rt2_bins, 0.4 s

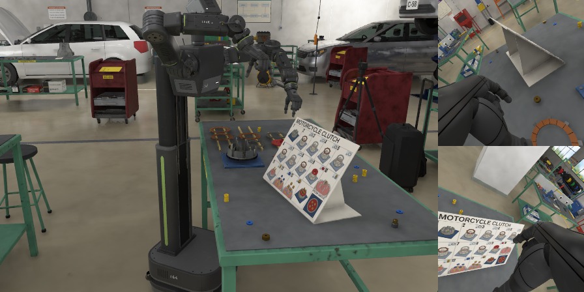R 480 -305 1304, 0 0 -100, 100 0 0, 61, tips 13 -11 103, 13 89 104, 5 37 63, -8 34 56, -18 33 50. L 490 118 1070, -11 -12 -99, -71 70 -1, 40, tips 13 -3 104, 13 -76 105, 5 -36 63, -8 -34 56, -18 -33 51. Base. Camera 975 -1692 1504, -41 86 -31, 90 43 0

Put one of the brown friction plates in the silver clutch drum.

0 128 128 128 128 128 128 63 128 128 128 128 128 128 128 128 128 128 128 128 128 128 128 125 133 96 128 129 130 127 128 128 128 128 128 128 128 128 128 128 128 128 128 128 128 128 128 128
